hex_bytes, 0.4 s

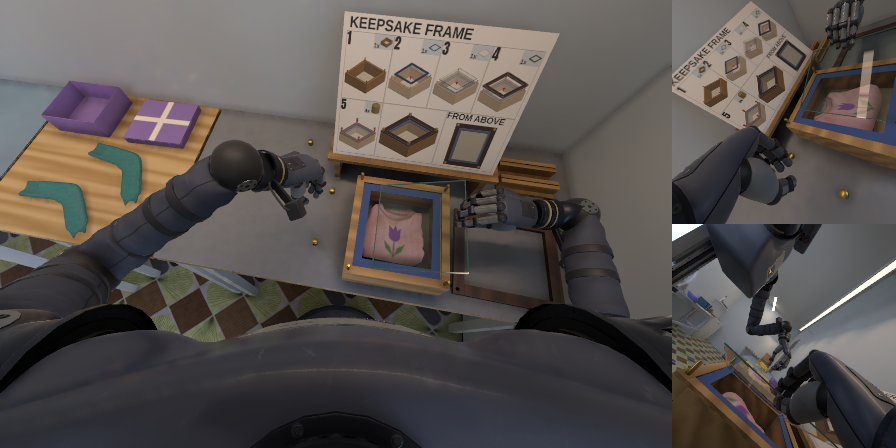R 277 535 242, -79 60 11, -61 -79 -6, 0, tips 15 39 124, 21 52 126, 4 52 125, -12 48 121, -27 49 108. L -58 514 297, 0 100 0, -71 0 -71, 12, tips 15 -33 125, 21 -60 126, 4 -60 125, -13 -61 121, -27 -63 109. Base. Head 0 66. Camera 1468, 0 91 41, 100 0 0

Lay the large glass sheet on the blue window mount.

8346A78787497E0815FFF800800800800800800800800800800800800800800800800800800800800800E09800800800800800800800800800800800800800800800800800800800800
